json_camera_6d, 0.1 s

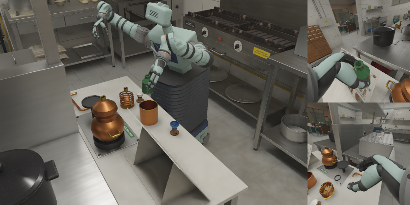R -314 -412 1672, 44 90 -5, -79 36 -50, 46, tips 13 10 105, 18 69 105, 3 68 105. L -26 -85 1174, -54 74 39, -12 -53 84, 42, tips 12 -11 104, 17 -65 105, 4 -67 105. Base. Camera 927, -3 -84 -54
{"right": {"position": [-0.314, -0.412, 1.672], "rotation": [0.430, -0.255, -0.866, -0.791, 0.356, -0.498], "gripper": 0.046, "thumb": [0.013, 0.010, 0.105], "index": [0.018, 0.069, 0.105], "middle": [0.003, 0.068, 0.105]}, "left": {"position": [-0.026, -0.085, 1.174], "rotation": [-0.832, -0.404, -0.379, -0.123, -0.533, 0.837], "gripper": 0.042, "thumb": [0.012, -0.011, 0.104], "index": [0.017, -0.065, 0.105], "middle": [0.004, -0.067, 0.105]}, "base": [0.000, 0.000, 0.000]}

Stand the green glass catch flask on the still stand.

{"right": {"position": [-0.314, -0.412, 1.672], "rotation": [0.431, -0.254, -0.866, -0.791, 0.356, -0.498], "gripper": 0.047, "thumb": [0.013, 0.010, 0.105], "index": [0.018, 0.069, 0.105], "middle": [0.003, 0.068, 0.105]}, "left": {"position": [-0.026, -0.085, 1.174], "rotation": [-0.832, -0.404, -0.380, -0.123, -0.534, 0.837], "gripper": 0.028, "thumb": [0.013, -0.028, 0.101], "index": [0.017, -0.054, 0.103], "middle": [0.004, -0.060, 0.103]}, "base": [0.003, -0.014, 0.011]}
